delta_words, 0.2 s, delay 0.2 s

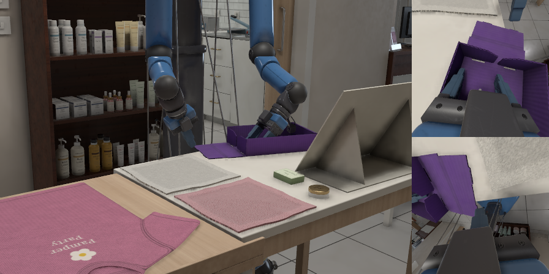R -40 463 1653, 33 87 36, -81 46 -36, 0. L 168 471 1663, -62 74 -27, -40 0 92, 70. Base. Camera 1272, 0 26 97, 100 -2 0

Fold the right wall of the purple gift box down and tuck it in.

R left 2 down 7 away 4 tipright 1 open 1 L left 2 down 7 away 3 tipaway 1 open 1 B500500500
